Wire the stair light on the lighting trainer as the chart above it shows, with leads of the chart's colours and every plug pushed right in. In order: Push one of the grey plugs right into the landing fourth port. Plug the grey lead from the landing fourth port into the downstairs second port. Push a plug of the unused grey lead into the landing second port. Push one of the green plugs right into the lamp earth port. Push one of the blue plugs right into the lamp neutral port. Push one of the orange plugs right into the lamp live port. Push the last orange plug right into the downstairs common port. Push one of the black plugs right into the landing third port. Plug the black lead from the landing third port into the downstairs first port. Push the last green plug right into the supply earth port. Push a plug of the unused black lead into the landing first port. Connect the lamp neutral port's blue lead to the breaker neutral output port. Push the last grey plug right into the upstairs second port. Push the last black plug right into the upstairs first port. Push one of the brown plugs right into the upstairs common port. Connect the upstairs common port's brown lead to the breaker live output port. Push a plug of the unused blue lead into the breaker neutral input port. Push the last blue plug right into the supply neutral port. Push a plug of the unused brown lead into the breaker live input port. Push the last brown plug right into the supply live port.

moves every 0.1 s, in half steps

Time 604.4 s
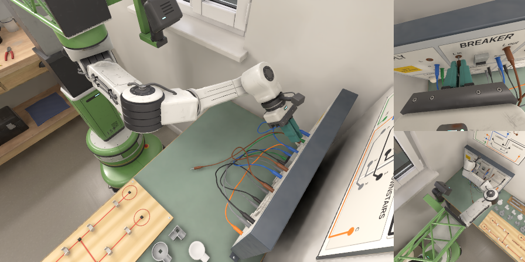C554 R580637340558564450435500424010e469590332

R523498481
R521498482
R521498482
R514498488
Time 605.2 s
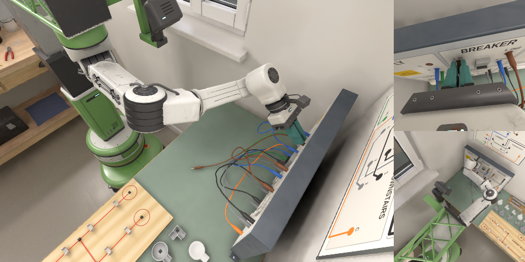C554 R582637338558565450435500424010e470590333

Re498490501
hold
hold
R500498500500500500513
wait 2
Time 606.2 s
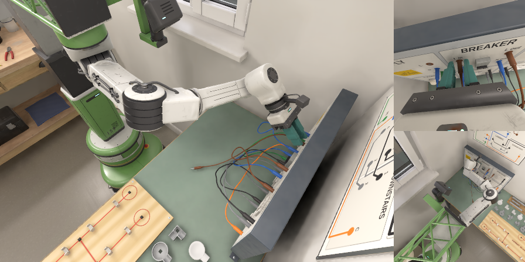C554 R582637338558564450435500424023e470589333

R491490508
R479478518
R455466533
R429462547500502500511
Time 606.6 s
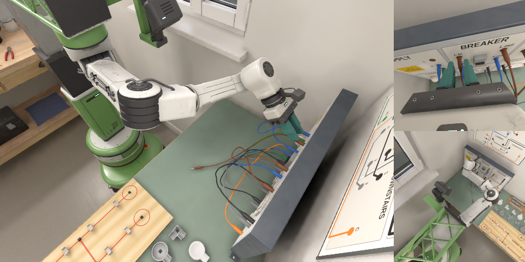C554 R577633342558564450435500424023e467586332

R405478552500508500500
R388502550500518500500e471472490
R380522547501536502500
R379534542501552502500
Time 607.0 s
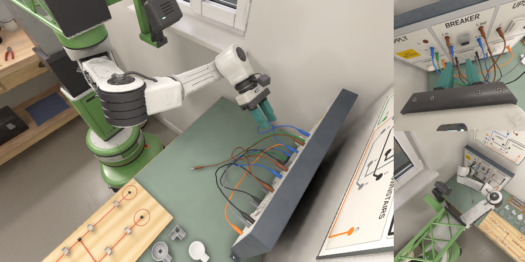C554 R555632352551564443425501434034e462580330

R383552535500562503500e543512526
R388568529498568501500e552504537
R400586521498568501500e555490550
R411598512500568503500e556486557
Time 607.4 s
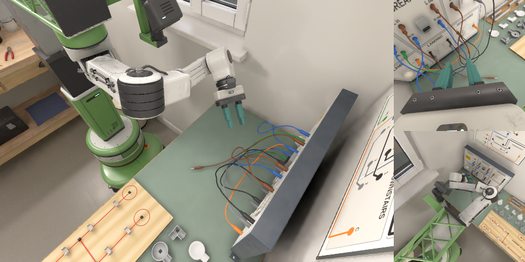C554 R532646359521564426404501473034e471581337

R423610502501570502500e555510550
R433616499500570500500e553534541
R442622494501568502500e548546535
R447620493501566502500e539560525
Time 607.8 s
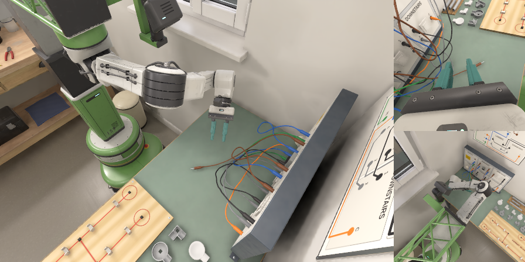C554 R518670358482564425403500523034e482586346

R451616489500566500500e525576508
R454608489500566500500
R461588488502558499500
R468570487502546499500
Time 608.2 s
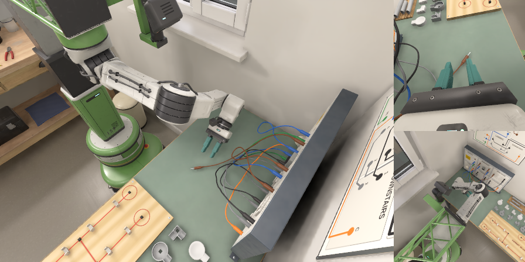C554 R508692356450564441424500565034e485603346

R480546488500528500500
R489526493500512500500
R496510498
R499504498
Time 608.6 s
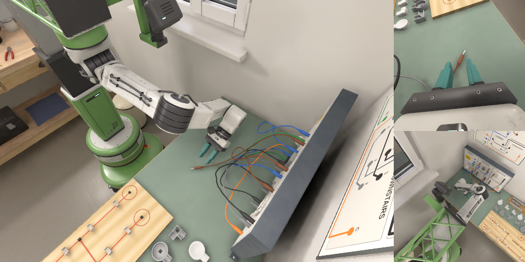C554 R505699354443564449433500574034e484609344

hold
hold
R486512486500506500497
R472524474500512500500e485506482
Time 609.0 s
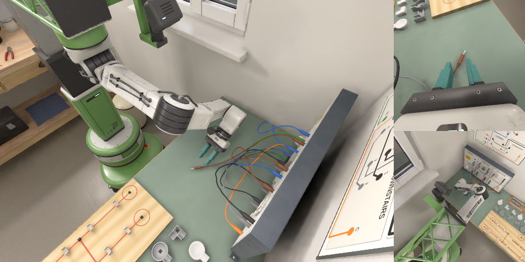C554 R504701353443564449434500575034e483609343

R467530470500512500500e482510479
R473526478500510500500
R483522486
R492516494
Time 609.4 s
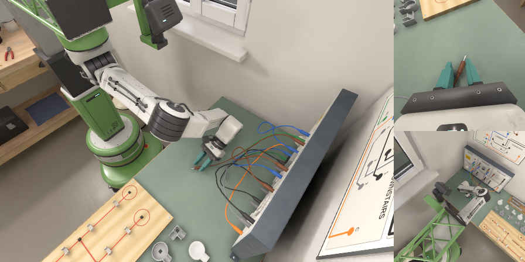C554 R499706348439564454439500580031e480612340

R497510500
hold
hold
R500502500500500500469
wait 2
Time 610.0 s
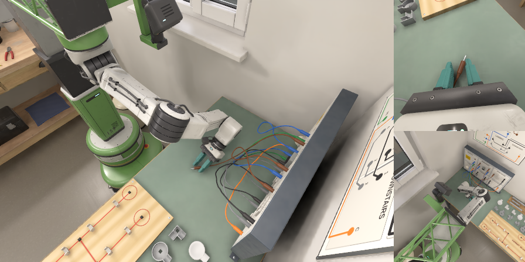C554 R498708348439564454440500580031e480613340

hold
hold
hold
hold
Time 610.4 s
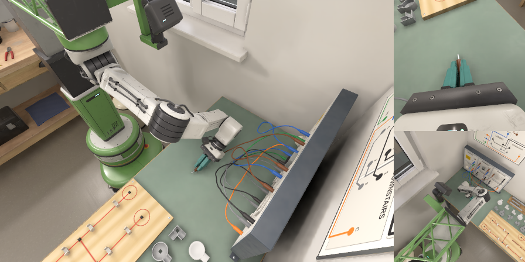C554 R499708348439564454440500580010e480613340

hold
hold
hold
hold
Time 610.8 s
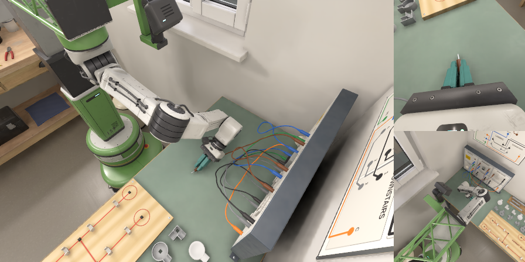C554 R499708348439564454440500580010e480613340

hold
hold
hold
hold
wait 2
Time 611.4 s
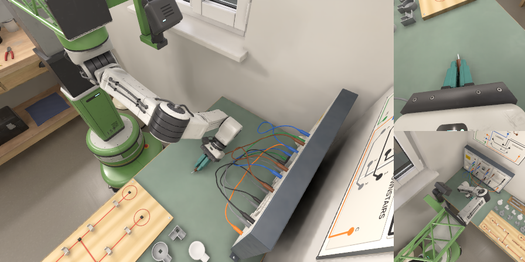C554 R499708348439564454440500580010e480613340

R501484502
R507464505500498500500
R519428513500486500500
R532400523500472500500e510426515
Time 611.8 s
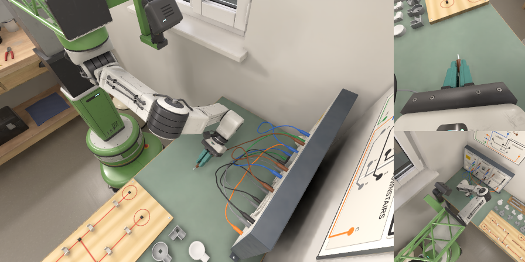C554 R500700349441564451436500577010e480608340

R544380531500456500500e511406525
R552374537500444500500e510402533
R558374540498438501500e504408533
R563374541498436501500e499412533
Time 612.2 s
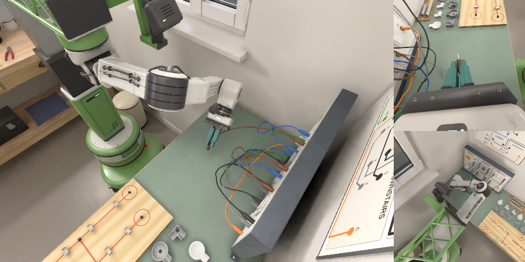C554 R513671358468564431409500542010e482588346

R570380540500436500500e493418532
R579384541500436500500e486420530
R592394538500436500500e486434527
R605406532500436500500e487456516
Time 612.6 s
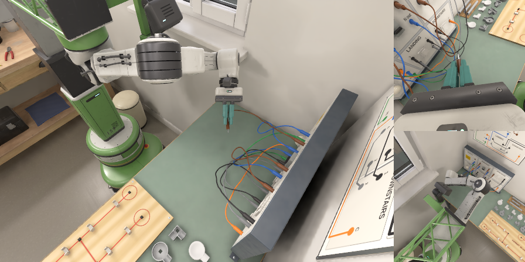C554 R531647366503565424400500496010e480571352

R622422523500436500500e493496495
R632438517500434500500e500528479
R640456508499434498500e503550469
R642468498500436497500e503558466
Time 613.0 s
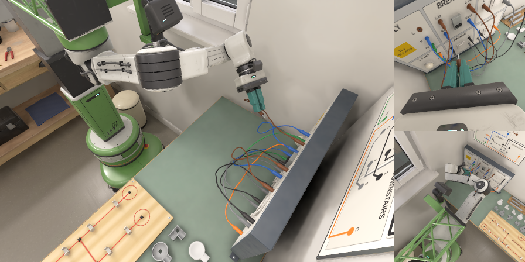C554 R559635370537565433413499451010e479574349

R635482477500440497500e501572460
R624492461499446498500e495562463
R599504450499462498500
R571508451502478499500
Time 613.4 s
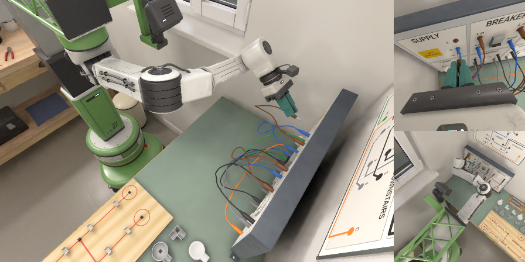C554 R583633362557564448433499426010e479586344

R543510461
R525510474
R512506490
R505502496
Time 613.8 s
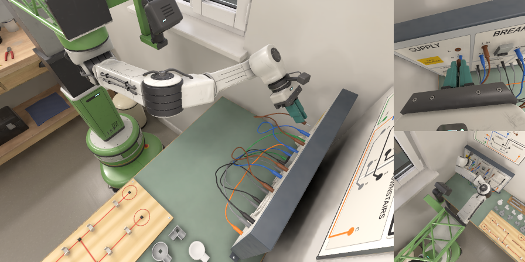C554 R588634357558564450435500424010e480589343

hold
R499502498500500500500
hold
hold
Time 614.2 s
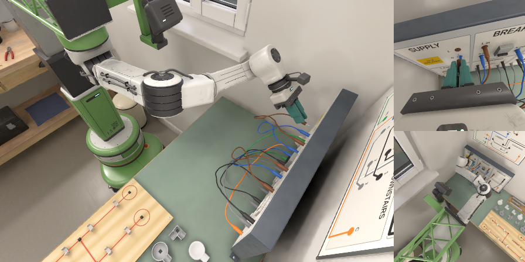C554 R588634357558564450435500424010e480589343

hold
hold
hold
hold
hold
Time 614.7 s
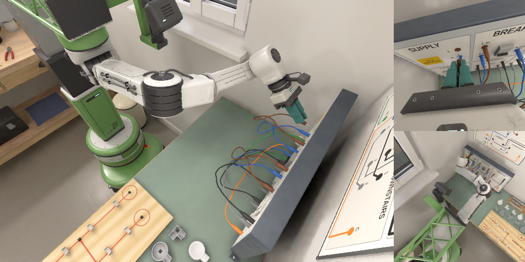C554 R588634357558564450435500424010e480589343

R506498495
R512498490
R515500487
R517500486
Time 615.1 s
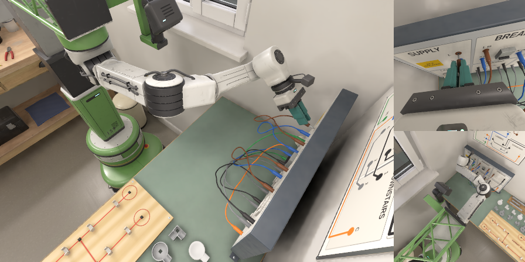C554 R590634355558565450435500424010e481590344

R517500483
R518498485
R521500482
R523498481
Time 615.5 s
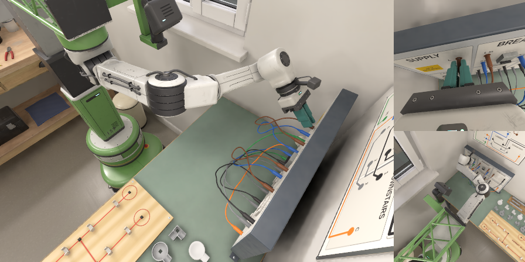C554 R593635353557566450435499424010e482591345

R520498483
hold
R508496494
R503496497e495494497
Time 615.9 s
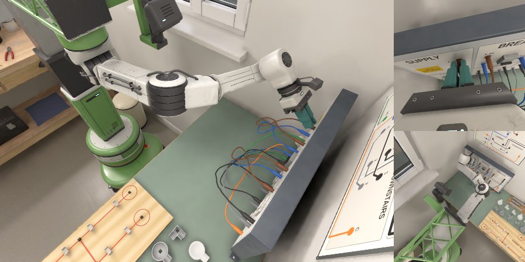C554 R594635352557566451435499424010e483591345

R500496500
R498496501
R498496501
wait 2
R498496501499500498513
hold
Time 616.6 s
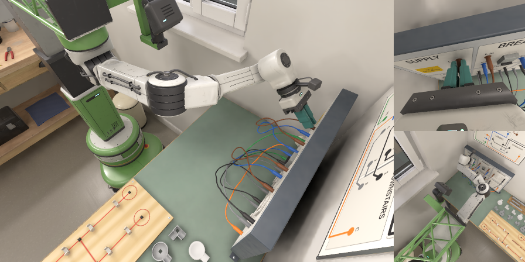C554 R594635352558565450435500424010e482591345

hold
hold
hold
hold
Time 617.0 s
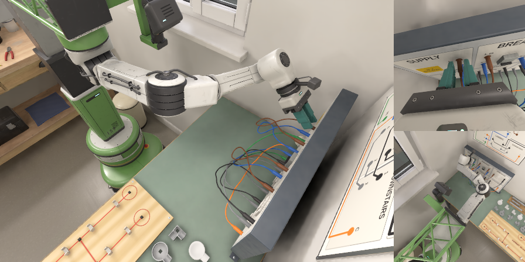C554 R593634352558564450435500424023e482590345

R494494505
R485484513
R465466530
R442448549
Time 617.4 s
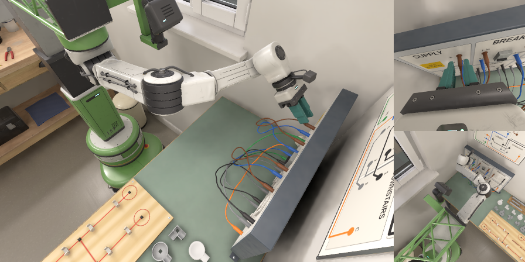C554 R590631355558564450435500424023e480588344

R417448560
R395464562e460478468
R379482537501494502537e439492447
R369494493501486502500
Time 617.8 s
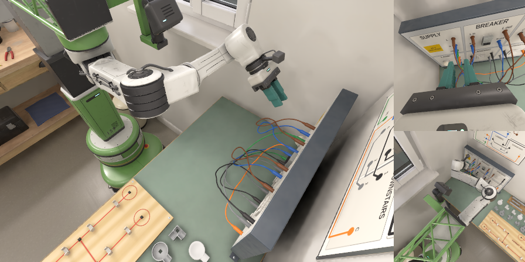C554 R566623366560564452438500422023e471582337

R365504454500478500500
R367510439498472501500
R371512434500468503500
R374512428501466502500
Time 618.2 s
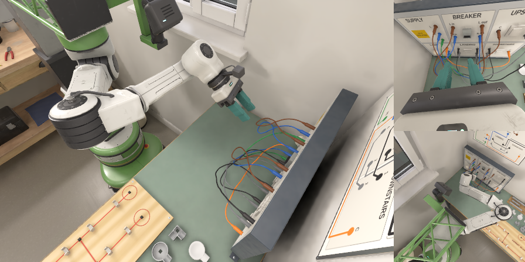C554 R538624354568564465455500411044e440584318

R378512427501466502500e292534455
R383512429500466500500e291534482
R397510437500466500500
R416510447501468502500
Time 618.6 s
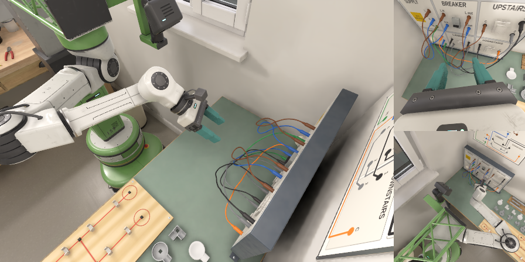C554 R517627341574564481476500403060e397591313

R441508464501474502500
R462502477500482500500
R480500488500490500500
hold
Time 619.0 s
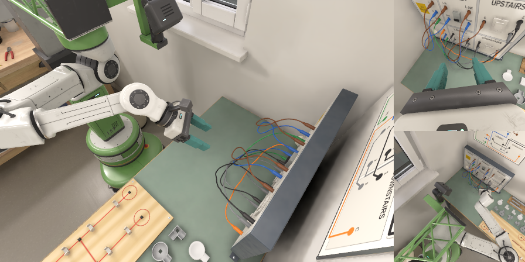C554 R508628335576564492490500400060e380591318

hold
hold
R500500500
hold
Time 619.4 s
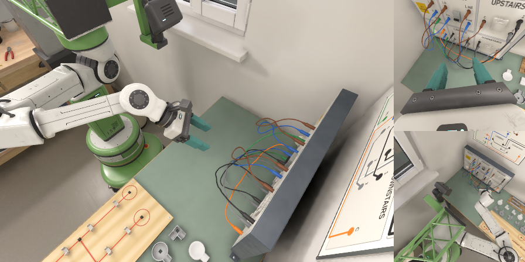C554 R508628335576565492490500401060e380591318

hold
hold
hold
hold
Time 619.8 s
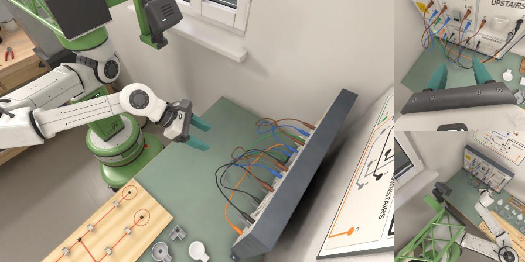C554 R508628335576565492490500401060e380591318

done
